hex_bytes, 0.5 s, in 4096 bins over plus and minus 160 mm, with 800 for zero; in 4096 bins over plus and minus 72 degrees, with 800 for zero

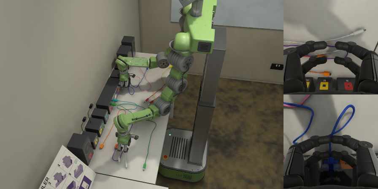R -179 1361 1499, 6 100 -2, -23 0 -97, 0, tips 19 -6 131, 18 7 132, -18 7 131, -18 -9 131. L -157 1323 894, -1 100 0, -23 0 -97, 14, tips 19 15 130, 18 -15 130, -18 -16 130, -18 15 130. Base. Camera 2249, -3 70 72, 100 4 0

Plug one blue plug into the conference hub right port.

871800840800800800FF18008008008008008008008008008008008007E87FF809800800800E2F800800800800800800800800800800800800804800800
